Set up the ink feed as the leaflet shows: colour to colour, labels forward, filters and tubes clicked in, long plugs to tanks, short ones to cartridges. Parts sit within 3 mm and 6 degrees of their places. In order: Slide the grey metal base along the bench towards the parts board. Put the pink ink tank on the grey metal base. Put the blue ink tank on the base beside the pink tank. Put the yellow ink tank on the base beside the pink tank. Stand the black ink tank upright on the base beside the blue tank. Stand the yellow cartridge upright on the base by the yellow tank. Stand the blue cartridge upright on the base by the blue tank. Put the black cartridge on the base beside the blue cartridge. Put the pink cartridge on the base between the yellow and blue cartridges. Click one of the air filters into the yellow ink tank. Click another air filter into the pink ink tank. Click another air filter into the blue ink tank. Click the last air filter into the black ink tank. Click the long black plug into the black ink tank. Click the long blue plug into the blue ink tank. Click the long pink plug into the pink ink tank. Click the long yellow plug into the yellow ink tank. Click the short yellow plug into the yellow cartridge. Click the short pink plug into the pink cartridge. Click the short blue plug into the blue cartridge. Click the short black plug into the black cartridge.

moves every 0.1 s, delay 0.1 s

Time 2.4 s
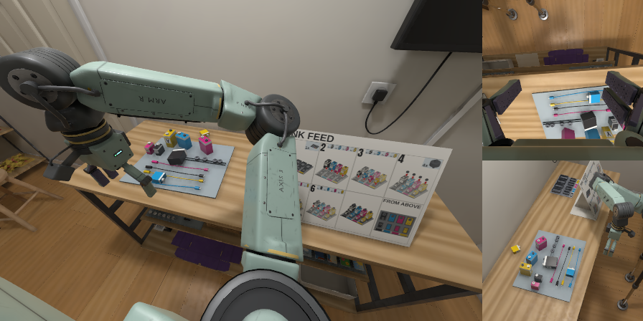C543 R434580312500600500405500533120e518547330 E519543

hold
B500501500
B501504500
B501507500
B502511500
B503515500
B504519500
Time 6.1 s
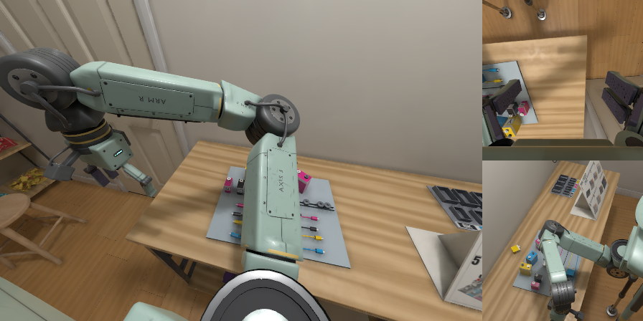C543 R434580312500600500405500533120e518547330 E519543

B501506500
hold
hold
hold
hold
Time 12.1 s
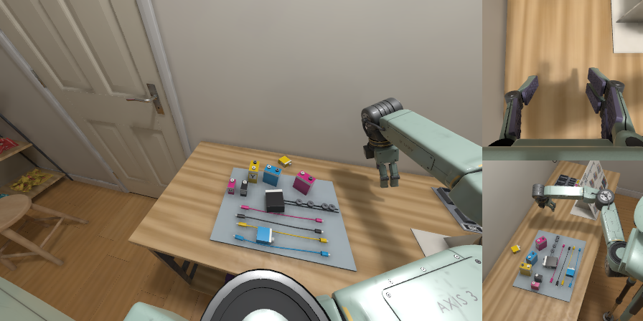C543 R634608347552584485473500404077e592556267 E519543

R556509497496498486500
R555508497496498485500
R555508497497498485500
R555508496497498486500
R554508495497498488500
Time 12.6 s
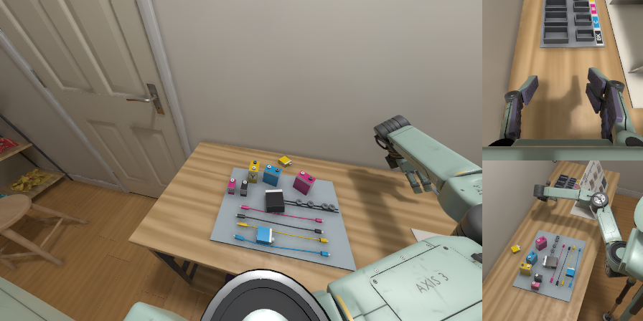C543 R664613344571568480473500404077e592562271 E519543

R553507495498498490500
R547507495499498494500
R542506494499498496500
R533505495
R525504496
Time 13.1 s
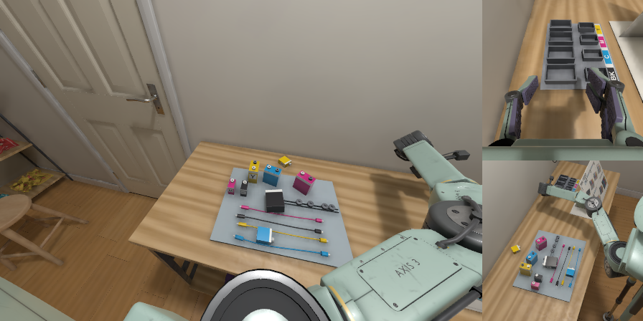C543 R690616339578559479475499403077e592571278 E519543

R513502500
hold
hold
hold
hold
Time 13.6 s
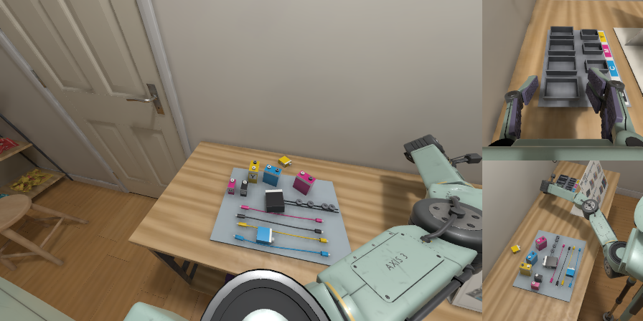C543 R695617339579558480476499403077e591572280 E519543

hold
hold
R500500502
hold
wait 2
R500505500
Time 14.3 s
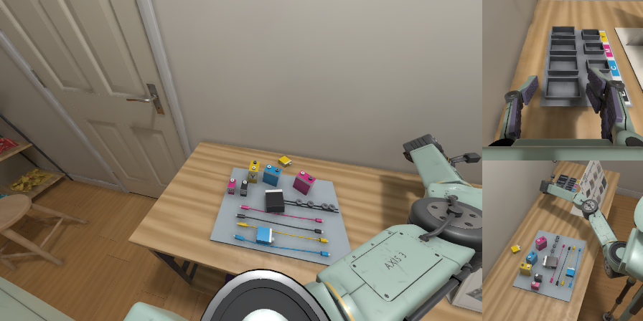C543 R695617339579558480476500403077e591573281 E519543

R500511500
R500514500
R500513500
R500510500
R500507500
